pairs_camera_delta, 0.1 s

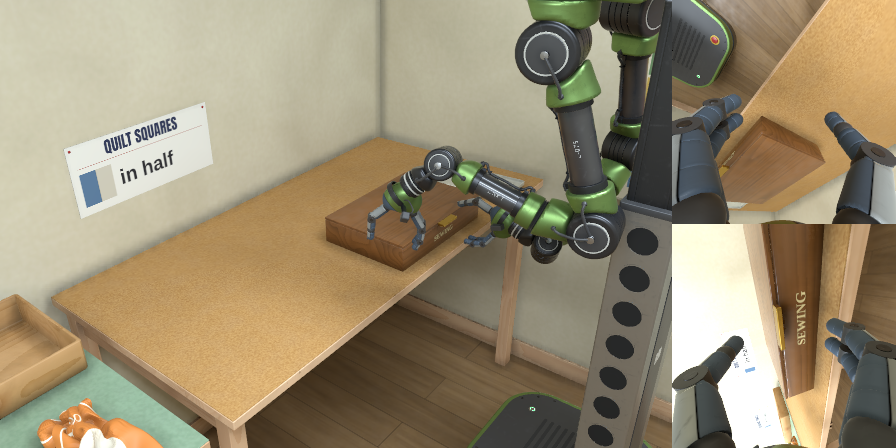R 367 -6 1831, -71 0 70, 27 92 27, 91, tips 0 -55 146, 12 54 147, -12 54 147. L 139 34 1574, -13 80 58, -99 -16 1, 92, tips 0 55 145, 12 -54 147, -12 -54 147. Base. Camera 965, -4 -88 -48

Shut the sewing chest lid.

R: position x=+13 y=-28 z=-11 rotation rx=-4.9 ry=+2.9 rz=-5.0 grip=+1 thumb thumb_x=+0 thumb_y=+0 thumb_z=+0 index index_x=+0 index_y=+0 index_z=+0 middle middle_x=+0 middle_y=+0 middle_z=+0 | L: position x=+0 y=+0 z=+0 grip=+1 thumb thumb_x=+0 thumb_y=+0 thumb_z=+0 index index_x=+0 index_y=-1 index_z=+0 middle middle_x=+0 middle_y=+0 middle_z=+0 | base forward=+0 left=+0 turn_left=+0.0
